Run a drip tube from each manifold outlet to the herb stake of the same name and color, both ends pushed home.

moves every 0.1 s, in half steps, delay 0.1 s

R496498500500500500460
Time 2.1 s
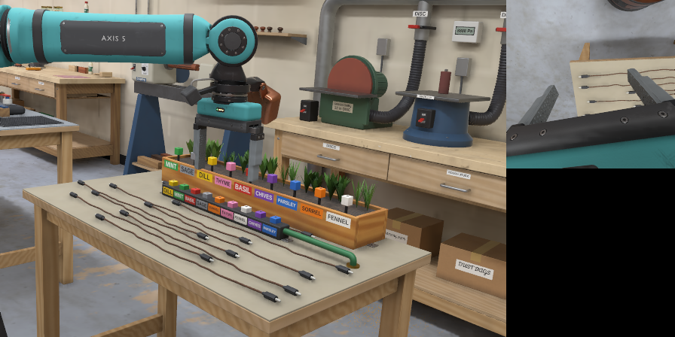C513 R492564505500600500418500558110

R494498514500500500460
R488502534500502500460
R481506566500504500460
R471510592502508500460
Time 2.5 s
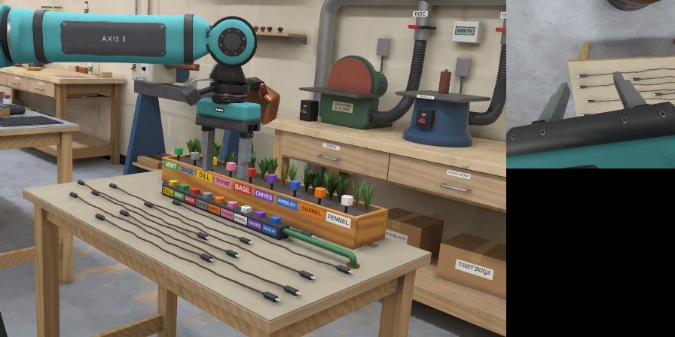C513 R491565508500600500419500558058

R465514614502514500500
R462516626504522500500
R462516634504528500500
R462518638506532500500
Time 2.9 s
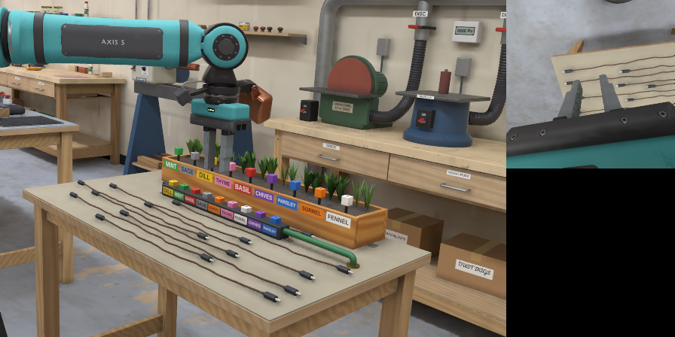C513 R486567527500600501424499565029

R462518638506534500500
R460516638506536500500
R460516638506536500500
R460516638506536500500
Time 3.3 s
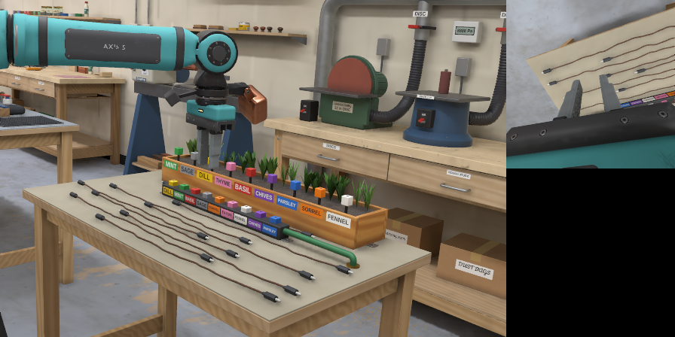C513 R480570550500600503438498578029

R460518640508536500500
R460518640508536500500
R460518640506536500500
R462518638506536500500
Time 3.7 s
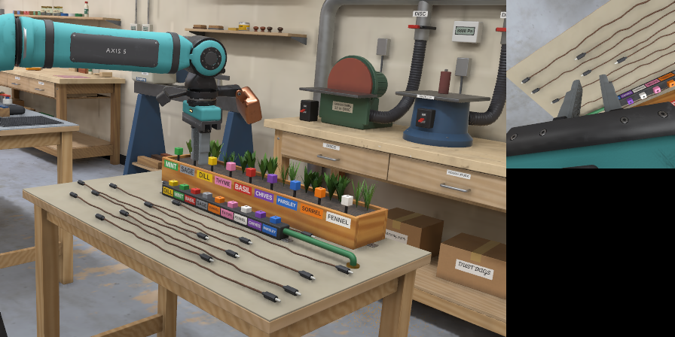C513 R474574573501600506455495589029

R462518638506536500500
R462516638506536500500
R462516638506536500500
R462518638506536500500
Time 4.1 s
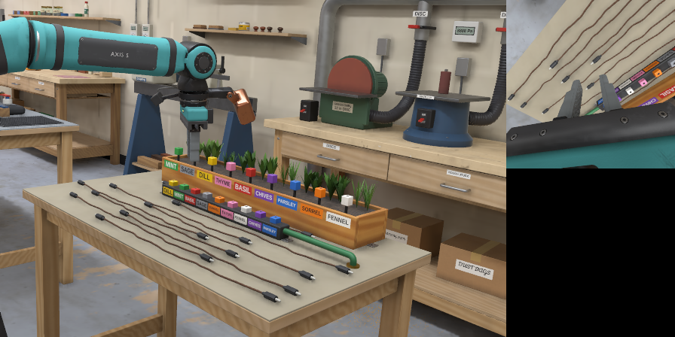C513 R468577596503600508475493596029

R462518638506534500500
R462518638508534500500
R462518638508534500500
R462516636506536500500
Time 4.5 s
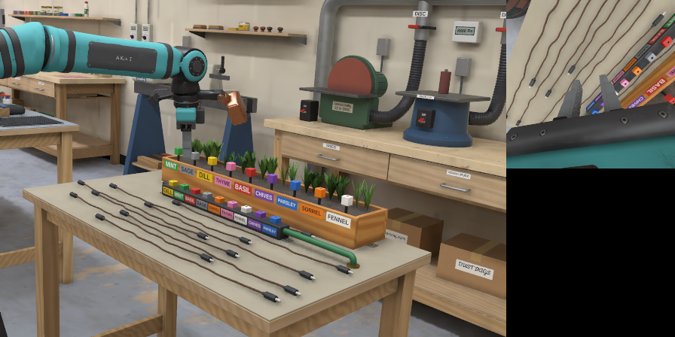C513 R462580619505599510494490599029

R460516636506536502500
R460518638506536502500
R462518638506534502500
R462518636506534500500
